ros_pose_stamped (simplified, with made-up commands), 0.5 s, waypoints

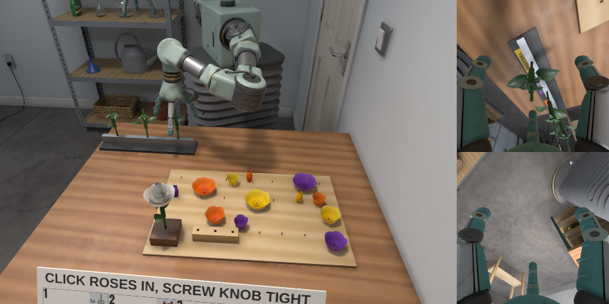R 348 -399 343, 0 0 -100, 0 100 0, 142, tips 0 -82 147, 71 41 147, -71 41 147. L 347 337 126, 5 -5 -100, 34 94 -2, 142, tips 0 81 147, 70 -41 147, -71 -41 147. Base. Camera 492 1307 672, -28 -76 -58, -94 34 0
right_pose: {position: {x: 0.3485, y: -0.3995, z: 0.3432}, orientation: {x: 0.000, y: -1.000, z: -0.001, w: 0.001}}
right_gripper: {position: 0.1421}
right_thumb: {thumb_x: 0.0000, thumb_y: -0.0818, thumb_z: 0.1467}
right_index: {index_x: 0.0707, index_y: 0.0408, index_z: 0.1467}
right_middle: {middle_x: -0.0707, middle_y: 0.0408, middle_z: 0.1467}
left_pose: {position: {x: 0.3467, y: 0.3370, z: 0.1256}, orientation: {x: 0.175, y: 0.984, z: -0.018, w: 0.030}}
left_gripper: {position: 0.1421}
left_thumb: {thumb_x: 0.0000, thumb_y: 0.0815, thumb_z: 0.1466}
left_index: {index_x: 0.0704, index_y: -0.0408, index_z: 0.1469}
left_middle: {middle_x: -0.0707, middle_y: -0.0410, middle_z: 0.1468}
base: {forward: 0.0000, left: 0.0000, turn_left: 0.000}

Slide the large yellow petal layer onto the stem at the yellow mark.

right_pose: {position: {x: 0.3482, y: -0.3991, z: 0.3434}, orientation: {x: 0.000, y: -1.000, z: -0.001, w: 0.000}}
left_pose: {position: {x: 0.3419, y: 0.3484, z: 0.1636}, orientation: {x: 0.175, y: 0.984, z: -0.018, w: 0.030}}
left_gripper: {position: 0.1186}
left_thumb: {thumb_x: 0.0000, thumb_y: 0.0667, thumb_z: 0.1462}
left_index: {index_x: 0.0563, index_y: -0.0329, index_z: 0.1463}
left_middle: {middle_x: -0.0567, middle_y: -0.0329, middle_z: 0.1461}
base: {forward: 0.0000, left: 0.0000, turn_left: -0.001}
